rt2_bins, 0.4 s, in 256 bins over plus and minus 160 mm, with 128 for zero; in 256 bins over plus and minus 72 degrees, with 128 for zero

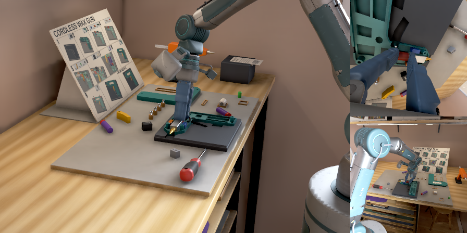R 545 -168 58, 2 33 -94, 3 94 33, 24. Base. Camera 201 1349 628, 22 -91 -35, -97 -25 5

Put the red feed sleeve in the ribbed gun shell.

0 128 128 128 128 128 128 145 128 128 128
